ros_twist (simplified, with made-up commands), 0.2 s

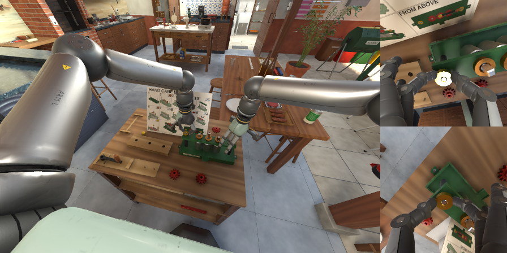R 578 -116 151, 0 1 -100, -76 64 0, 24, tips 0 -21 144, 23 86 142, 0 21 146, -23 78 145. L 584 139 152, 0 -1 -100, -33 -94 1, 21, tips 0 21 144, 23 -78 144, 0 -18 146, -23 -78 145. Base. Camera 137 17 675, 68 15 -72, 22 -98 0

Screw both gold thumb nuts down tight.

right_twist: {linear: {x: 0.000, y: 0.000, z: 0.000}, angular: {x: 0.00, y: 0.00, z: 0.00}}
right_gripper: {position: 0.010}
right_thumb: {thumb_x: 0.000, thumb_y: -0.075, thumb_z: 0.031}
right_index: {index_x: 0.000, index_y: 0.000, index_z: 0.000}
right_middle: {middle_x: 0.000, middle_y: 0.119, middle_z: 0.065}
right_ring: {ring_x: 0.000, ring_y: 0.000, ring_z: 0.000}
left_twist: {linear: {x: 0.000, y: 0.000, z: 0.000}, angular: {x: -0.01, y: -0.03, z: 0.26}}
left_gripper: {position: 0.007}
left_thumb: {thumb_x: 0.000, thumb_y: 0.076, thumb_z: 0.034}
left_index: {index_x: 0.000, index_y: 0.001, index_z: 0.005}
left_middle: {middle_x: 0.000, middle_y: -0.114, middle_z: 0.063}
left_ring: {ring_x: 0.000, ring_y: 0.000, ring_z: 0.000}
cmd_vel: {linear: {x: 0.000, y: 0.000}, angular: {z: 0.00}}
